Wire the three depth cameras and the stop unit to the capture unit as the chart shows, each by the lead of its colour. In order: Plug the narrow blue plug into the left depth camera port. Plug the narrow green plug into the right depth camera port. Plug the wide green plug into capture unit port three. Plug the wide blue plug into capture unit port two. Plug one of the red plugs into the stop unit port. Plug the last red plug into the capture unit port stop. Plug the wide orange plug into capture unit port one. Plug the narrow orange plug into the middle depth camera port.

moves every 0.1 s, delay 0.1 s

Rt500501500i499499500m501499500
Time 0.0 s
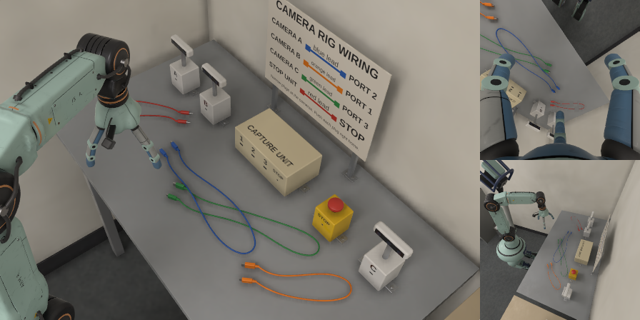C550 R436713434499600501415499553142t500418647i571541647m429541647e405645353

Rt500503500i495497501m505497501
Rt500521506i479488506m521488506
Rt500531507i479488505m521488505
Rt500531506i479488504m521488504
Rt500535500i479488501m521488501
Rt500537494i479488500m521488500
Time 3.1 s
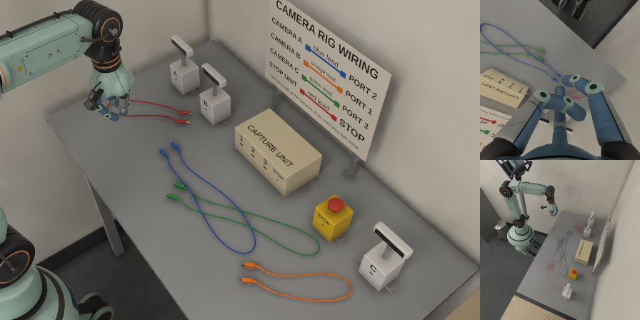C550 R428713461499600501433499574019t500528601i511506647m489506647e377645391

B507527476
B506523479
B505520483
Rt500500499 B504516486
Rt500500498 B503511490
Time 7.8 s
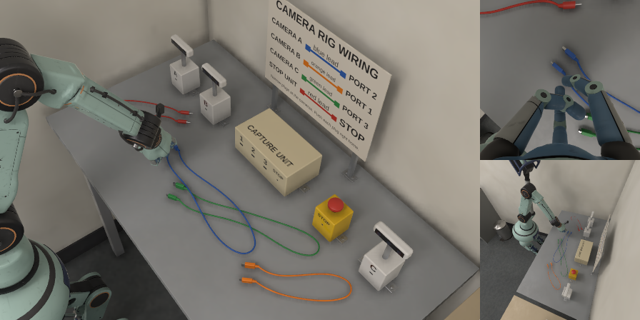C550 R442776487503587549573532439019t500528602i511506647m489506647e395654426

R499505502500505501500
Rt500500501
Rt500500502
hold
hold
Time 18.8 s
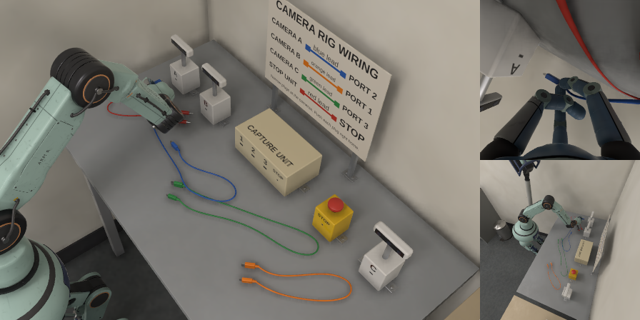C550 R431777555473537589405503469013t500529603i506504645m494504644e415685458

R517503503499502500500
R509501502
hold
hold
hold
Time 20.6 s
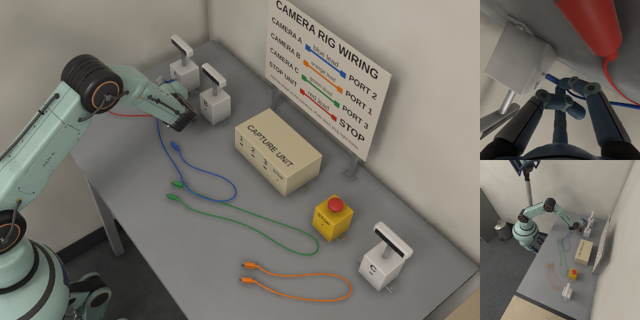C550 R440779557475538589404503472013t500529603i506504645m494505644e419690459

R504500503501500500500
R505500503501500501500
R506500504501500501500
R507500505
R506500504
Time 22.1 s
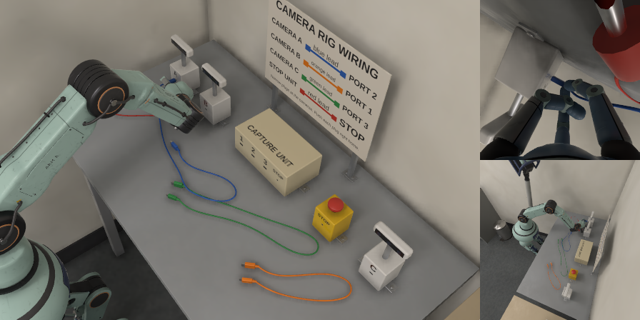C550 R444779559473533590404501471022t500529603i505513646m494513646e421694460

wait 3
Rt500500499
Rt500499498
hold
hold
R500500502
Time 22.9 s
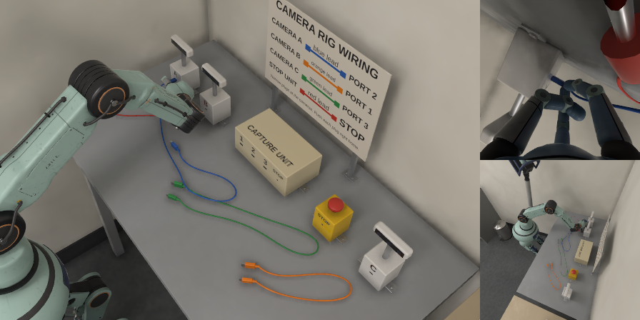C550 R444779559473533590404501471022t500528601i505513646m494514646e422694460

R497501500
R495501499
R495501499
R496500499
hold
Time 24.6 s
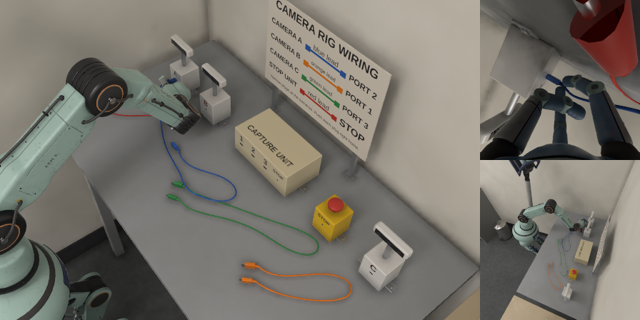C550 R442779558473533590404501472020t500528603i511507646m489507646e420692460

Ri500499500
hold
R500500499t500500499
R502498495
R505496491
R507492487
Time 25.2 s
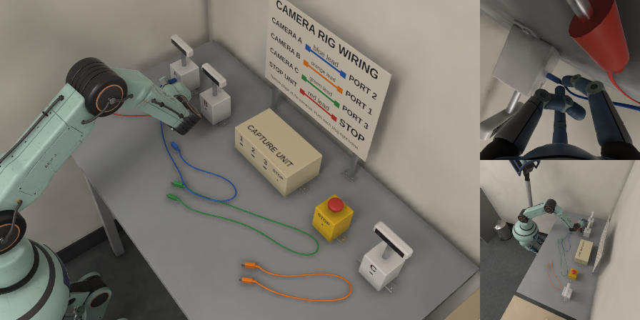C550 R443778557474533591404501472019t500528602i511506646m490506647e421692459

R506489484500499500500t500500501
R501482481500497498500
R496476478501494495500
R495473468502488490500
R496474459502482485500t500500499
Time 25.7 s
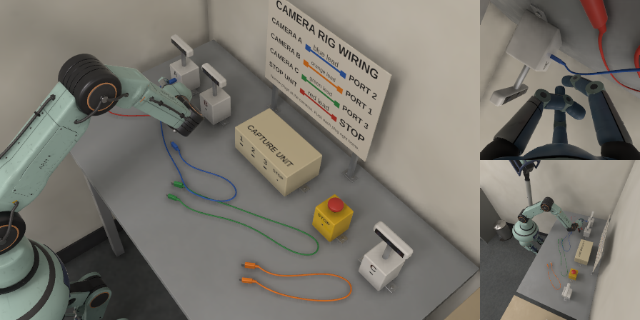C550 R443769546470534589406507465019t500528603i511506646m490506647e420684452

R499477453502478482500t500500498
R501482450502477482500
R503487448503476482500
R504491447503476481500
R506494447503476481500t500500501
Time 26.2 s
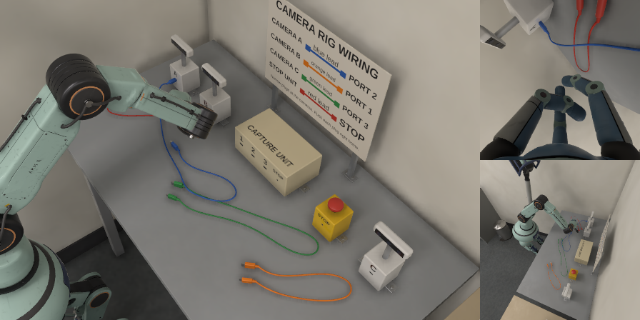C550 R442759519450544575435538434019t500528601i510506646m490506647e419674440

R507496448502476481500t500500502
R508498448502476481500
R507501449502476482500
R508503450502476482500
R509505452503476481500t500500499
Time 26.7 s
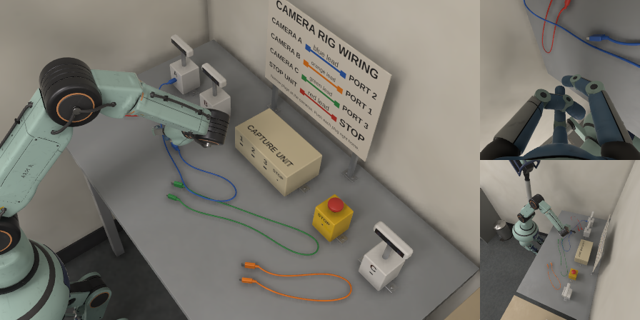C550 R446758490441561553485556419019t500528603i510506646m490506647e418669431

R509507453503476481500t500500498
R509509455502476481500
R510512456502476481500
R511514460502477481500
R511517464502477481500t500500501
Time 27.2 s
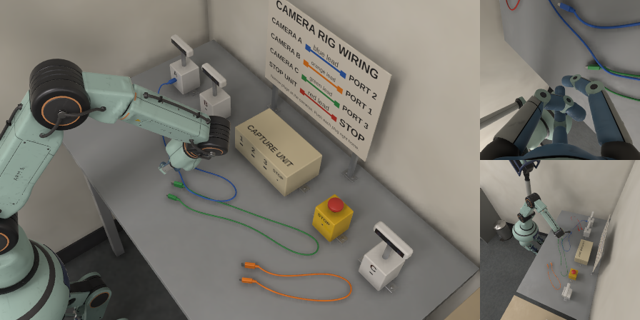C550 R451764464448579533540556428019t500528601i510506646m490506647e415665425

R511520469502477481500t500500502
R510520478502480484500
R509520487501484487500
R508520495501490491500
R506519500500494495500t500500499
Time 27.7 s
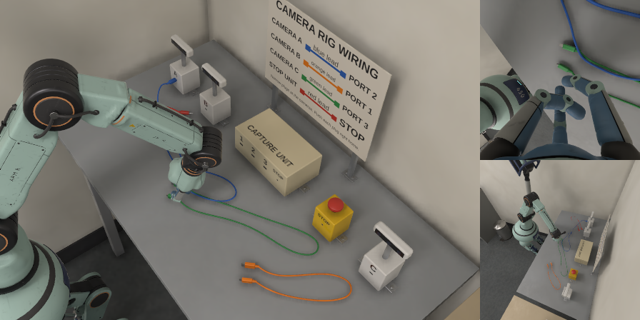C550 R456775452464591521576542451019t500528603i510506646m490506647e413663422

R503511502500498497500t500500498
R501503501
hold
hold
Rt500500501
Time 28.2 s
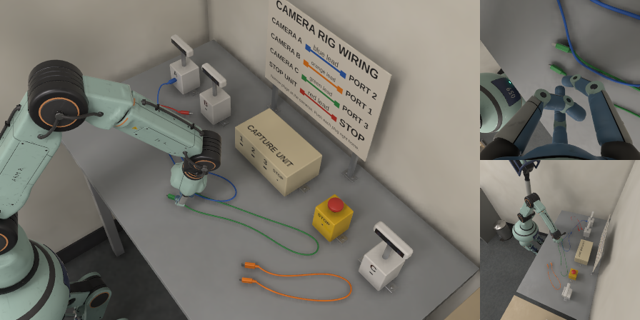C550 R458779452467592520579539453019t500528601i510506646m490506647e415664423

Rt500500502
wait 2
R497503504500496500500
R494507507500492500500t500500499
R494510507500492500500t500500498
R496512504500494500500
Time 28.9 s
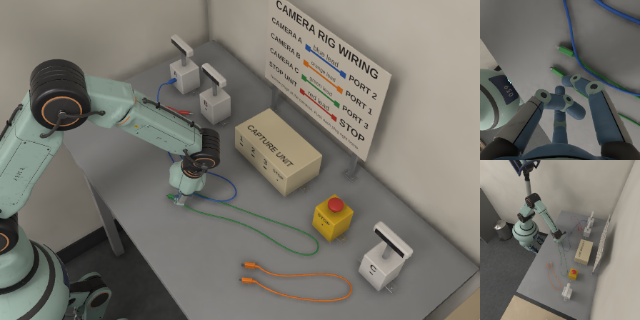C550 R456780453466592518582539458019t500528603i510506646m490506647e416665424

R498512502
R500510501
R500509500t500500501
R500507500t500500502
R500504500500500500500
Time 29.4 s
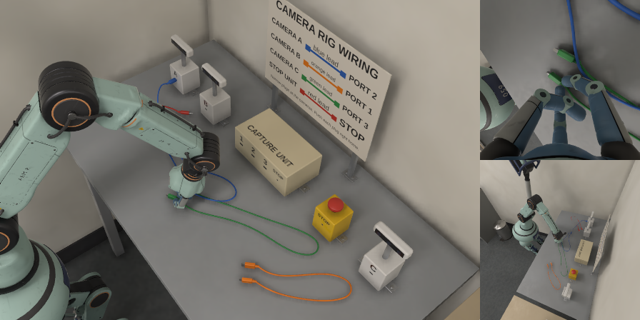C550 R455787455465592516584539462019t500528601i511506646m490506647e418668426

hold
Rm500501500
Rt500500498i499501501m500502500
Rm500503501
Ri498502502
hold
Ri499503501m500503501
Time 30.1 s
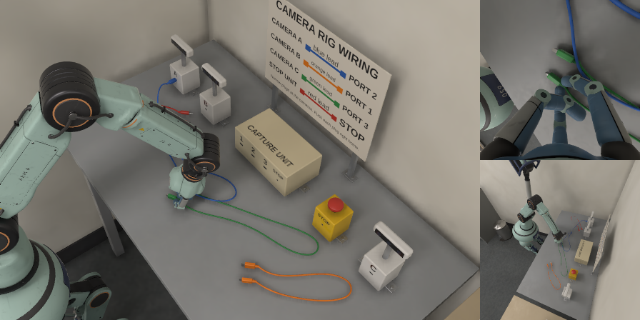C550 R455787455465592516584539462018t500528601i510505647m490506647e419668427

hold
R499502500
hold
R499500500
R500499500
Ri501500499m500498499
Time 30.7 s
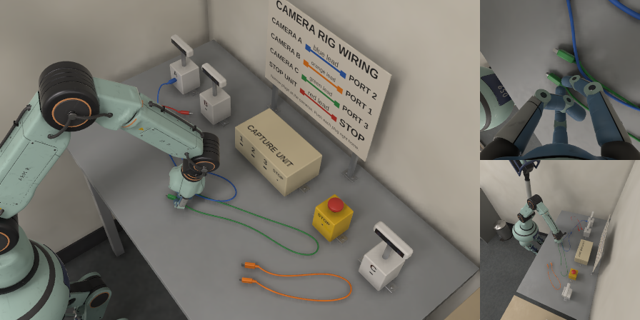C550 R455786455465592516584539462019t500528601i509507648m490507647e418668426

Ri502498498m501497499
Ri503497497m501495497
Ri501498499m501497499
Ri500500501m501500500
Rt500500501i499501501m500502501
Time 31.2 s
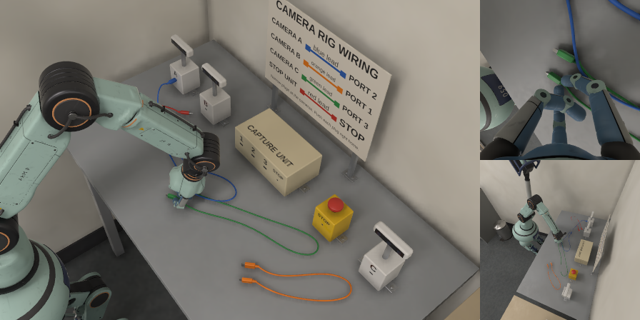C550 R455786455464592516584539462018t500528601i511504645m490503646e418668426

Rt500500502i499501501
hold
Ri490495495m509495495
Rm509495495
Rt500500498i490495494m509495494
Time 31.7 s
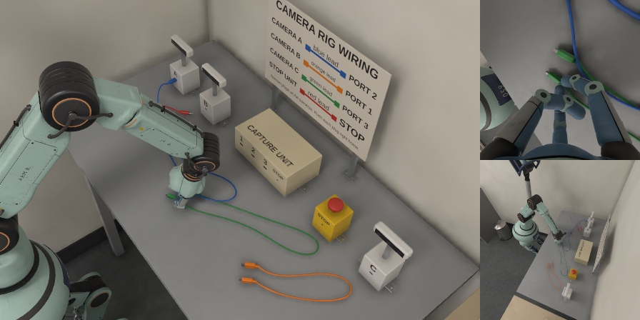C550 R455786455464592516584539462013t500528603i508504645m493503645e418668426

Ri486495492m513495492
Ri482494488m517494488
Ri480496487m520496487
Ri479498487m521498487
Rt500500501i478501486m523501486
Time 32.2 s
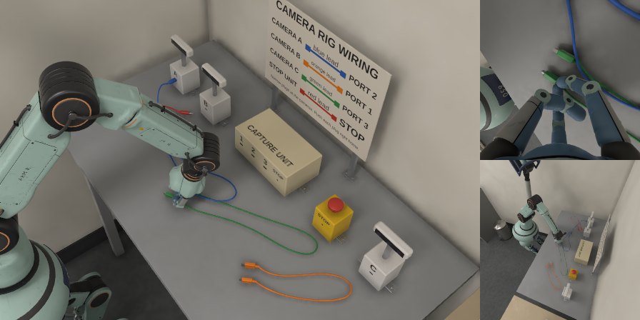C550 R455786455464592516584539462011t500528601i506499643m493500643e418668426

hold
hold
hold
R504490501501500497500
R509478501502502493500
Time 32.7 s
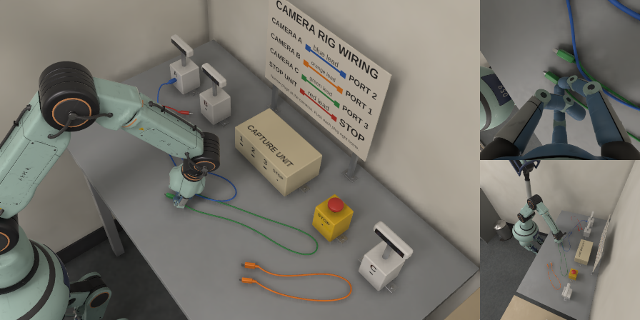C550 R455786455465592516584539462011t500528602i506502644m494502644e418668426

R515468499502506488500
R520462496503511483500
R525461491504515479500
R530462485503518478500
R532467480503520479500
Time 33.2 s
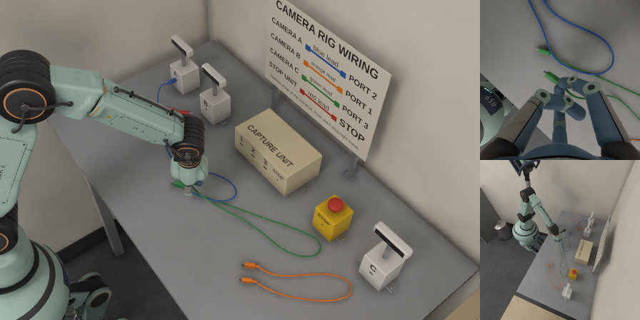C550 R467767452498597525584515447012t500528602i506502644m494502644e403656420

R534471478503520479500
R536474475503521480500
R538477472503522481500
R540481469503523481500
R541484468503523481500
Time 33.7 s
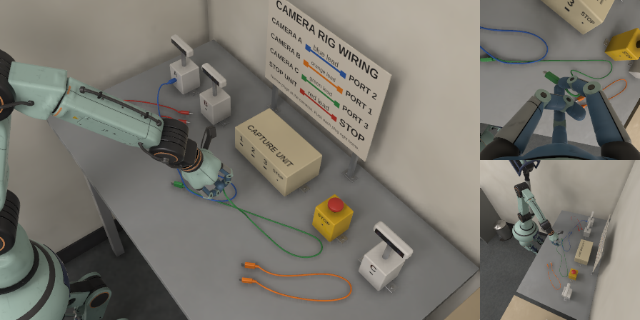C550 R488752438542588522557493418011t500528602i506502644m494502644e390650415

R543486465503523481500
R544490463503523481500
R545494461503523481500
R547497459503522481500
R546501458503522481500
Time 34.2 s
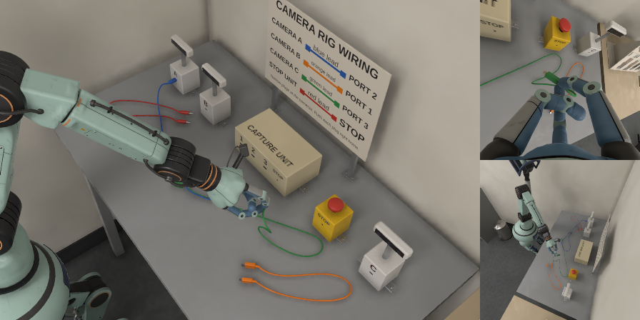C550 R513745417575566501513486402012t500528602i506502644m494502644e395651414

R545506459502521481500
R546510458502520481500
R545515459501519481500t500500501i491497496m508497496
R543521460501518481500i487496493m512495493
R542527461501518481500t500500499i483495489m516494490
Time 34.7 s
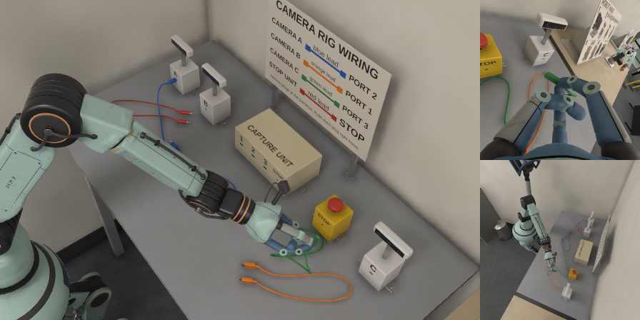C550 R538748393588539472472493404011t500528602i506502644m494502644e417663413

R539535463500516481500i481496487m518495489
R534541467499514482500i479498487m520497488
R526543474499511485500i478500487m521499487
R518541482499507489500
R511535489499504494500
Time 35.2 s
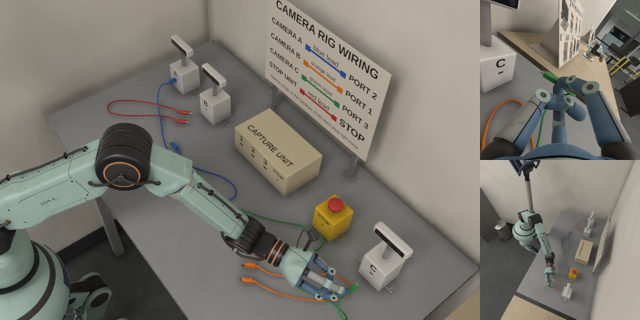C550 R556767374585512449448505415011t500528601i506500644m494500644e443692410

R506529493499502498500
R503516497
R501506500
hold
hold
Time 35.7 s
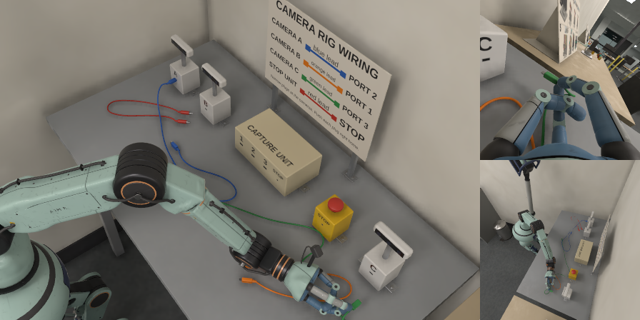C550 R558776372584509447446506416011t500528601i506501644m494501644e449705409

hold
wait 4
R505502512499501499500
R510504524498502499500
R512505531497503499500
R512504532497503499500
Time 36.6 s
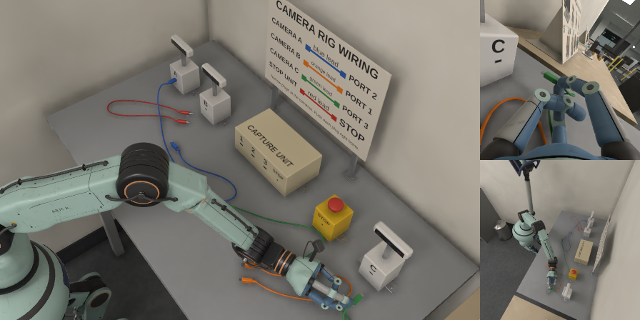C550 R560777377583508445445506417011t500528601i506501644m494501644e450708412

R510504528498502499500
R508503521498501499500
R504502512
hold
hold
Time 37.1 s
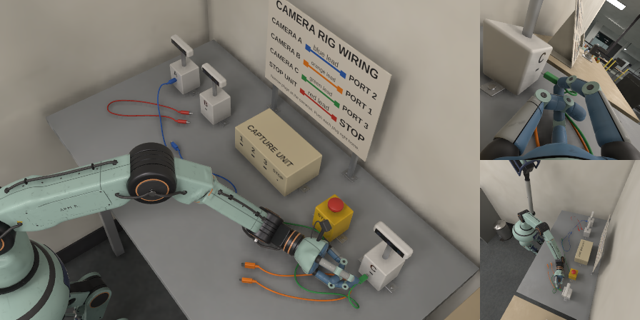C550 R565779389581504442442503419011t500528601i506501644m494501644e451717419

hold
R501500500
hold
hold
hold
hold
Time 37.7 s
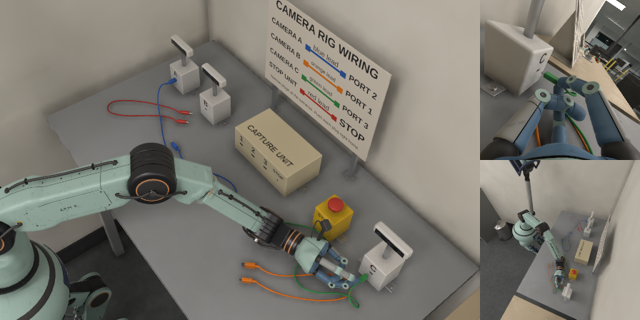C550 R565779389582504442442503418011t500528601i506501644m494501644e451717419

hold
R502501500
R503502501
R503502502
R503501502
R503500502
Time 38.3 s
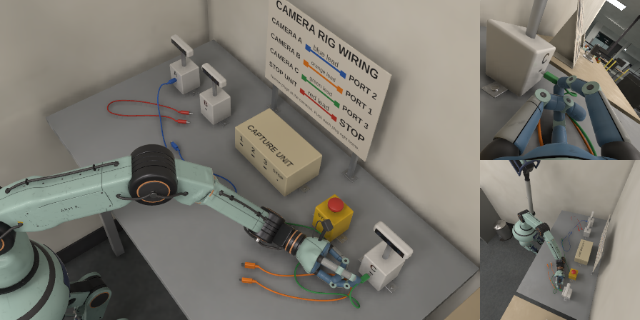C550 R567779390582504442442503418011t500528601i506501644m494501644e452718419

R502500502
R503500502498500502500
R504500503496500504500
R504500504493500507500i494498497m507498497
R504501504492499508500i490496493m511496493
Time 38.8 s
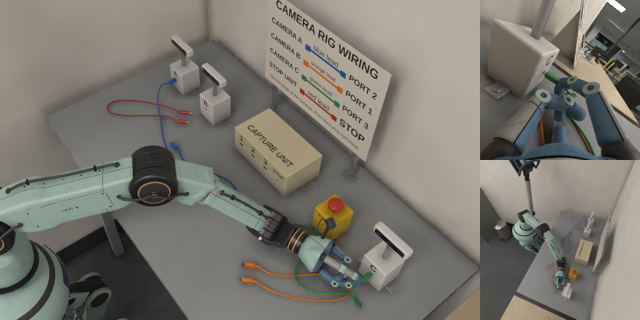C550 R568779391581505442442497419012t500528601i506503644m494503644e452719419

R505501506495499505500i487493490m516492490
R507500507i484490488m517491488
R508500509i484488487
R509501509t500500501i485486487
R507501507
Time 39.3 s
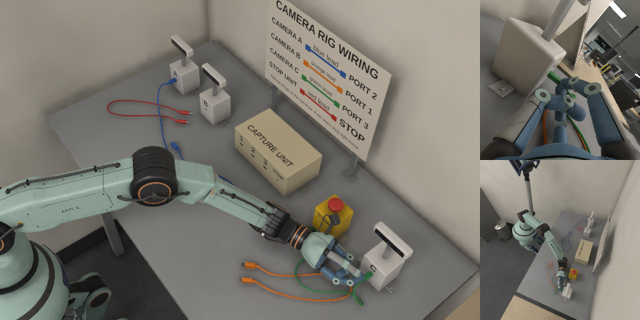C550 R569780393581507441442489419014t500528601i506506645m493505645e452721420

hold
hold
hold
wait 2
R503500502
R500500497
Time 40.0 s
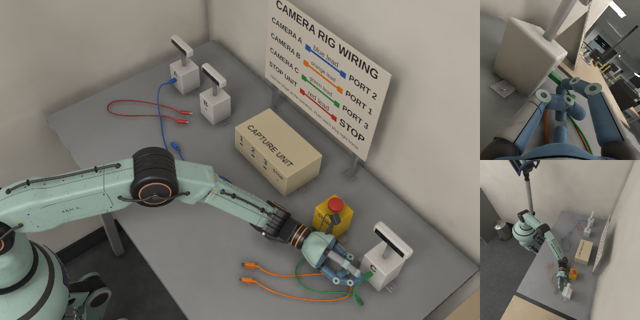C550 R570780393581507441442489419015t500529602i506507645m493506645e452722421

R498500495
R497500494
R498500496
hold
hold
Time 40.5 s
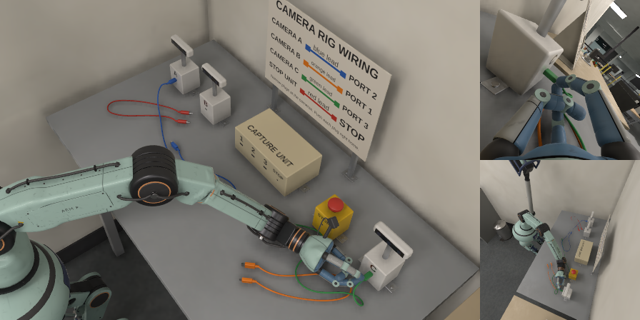C550 R568780390581507442443489419012t500529602i507498643m494497643e452719419

hold
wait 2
Rt500500499i512507503m488507503
Ri511506502m489506502
Ri510506501m490506501
Rt500500501i509506503m491507503
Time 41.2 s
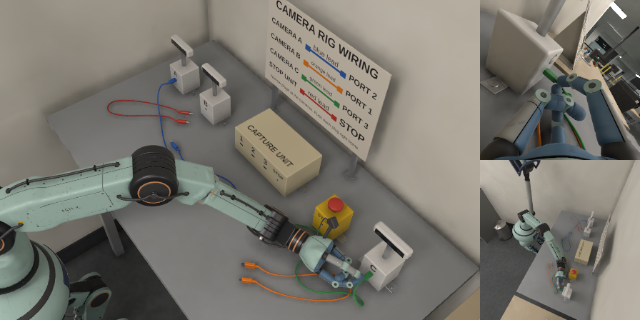C550 R568780390581507442443489419018t500529601i512500643m489500644e452719419

Ri501504502m498505502
Ri498502502m499507504
Rm503506504
Rm503502502
Ri498501500m503499499
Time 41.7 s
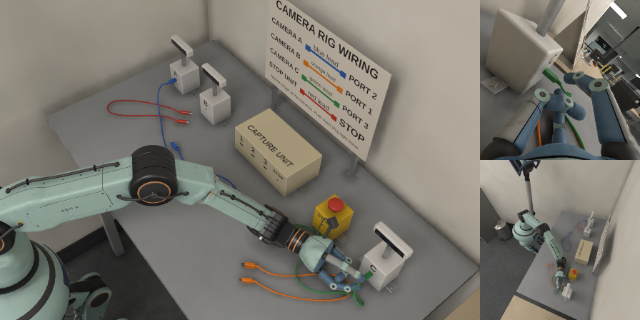C550 R568780390581507442443489419027t500529602i516506646m484509648e452719419

hold
Ri499502500
hold
R499500501
R496499504
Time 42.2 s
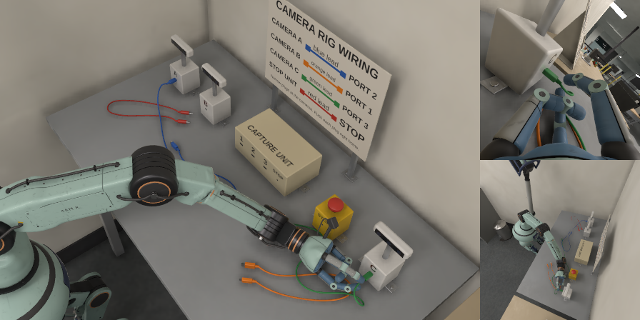C550 R568780390581507442443489419024t500528602i514507646m486508647e452719419

R493498508
R489497511
R486495512500500501500
R484490512500496505500
R480488512500492510500
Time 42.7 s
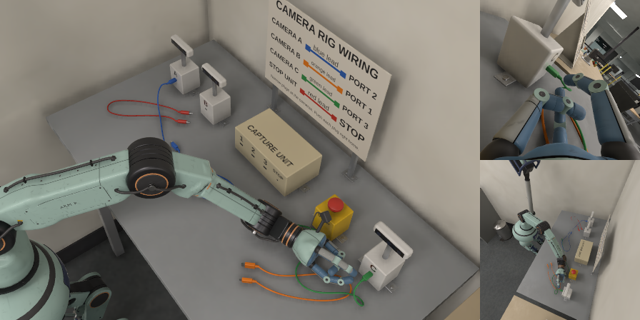C550 R564778395582507443443488418024t500529602i514507646m486508647e450714422

R473487515499487515500
R467489519499484519500
R462491522500482521500
R460493525500481522500
R458494526500481522500
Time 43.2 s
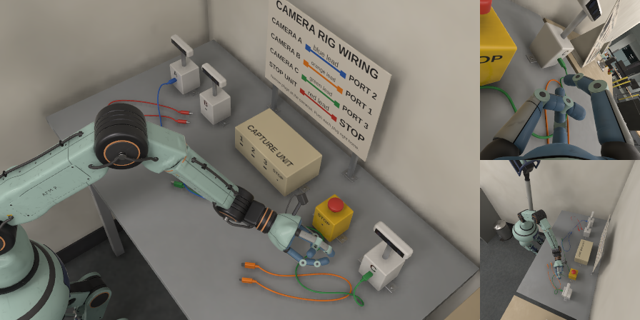C550 R548773405588531464471475408024t500529602i514507646m486508647e438687421

R457495527500481523500
R457497527500481523500
R456497528500480523500
R457498529500481522500
R457499530499481522500
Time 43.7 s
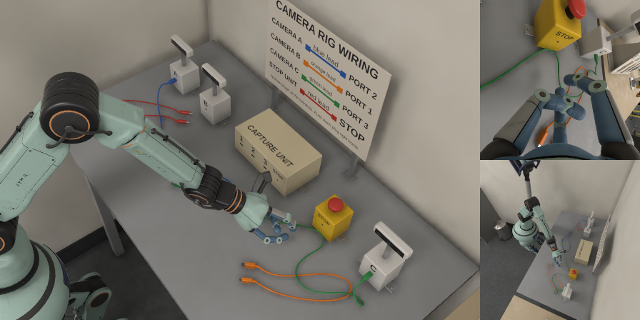C550 R525771421576564494516472405024t500528602i514507646m486508647e419666419

R457500530499480523500
R457500529500480523500
R459500529500481523500
R459500530500481523500
R459502529499481522500
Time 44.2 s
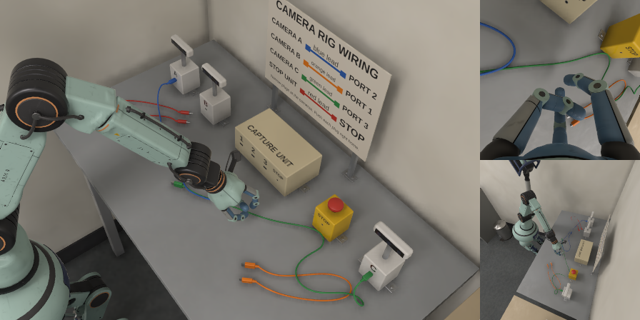C550 R500772438543589515557486419024t500529602i514507646m486508647e409659419

R461503529500481522500
R461504529500480523500
R462505528500480523500
R464506527500481522500
R466507526500481522500
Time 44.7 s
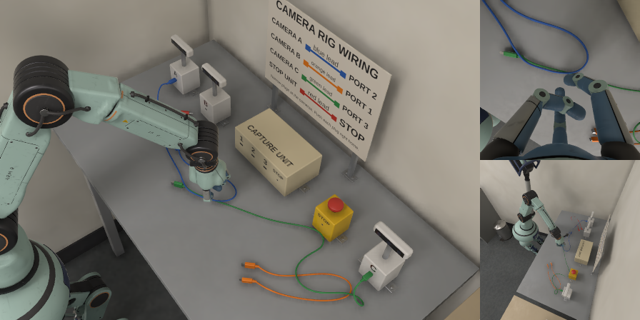C550 R477774454498598522582514445024t500529602i514507646m486508647e411661422

R471508522500483520500
R478508517500485517500
R484508512500489513500
R489507508500493509500
R494505505500496505500
